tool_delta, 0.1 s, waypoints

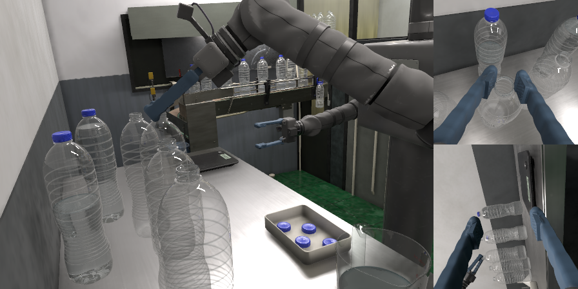R 143 361 1270, -92 0 -39, 0 100 0, 70. L -121 106 614, -81 59 6, 8 0 100, 26. Camera 437, -2 29 96, 100 8 0

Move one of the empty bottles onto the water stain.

R500499500500500500500 L457507433500500500497
